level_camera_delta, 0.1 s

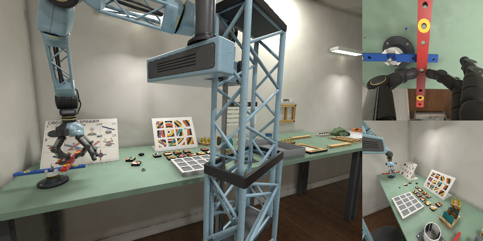R -526 278 770, 2 100 0, 94 -2 34, 16, tips 0 -23 159, 30 98 175, 0 16 160, -30 95 176. Base. Camera 392, 0 12 99, 100 0 0

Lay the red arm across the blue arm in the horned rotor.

R448490489501498501485t500513493i500499500m500482490r500499500 B500500500
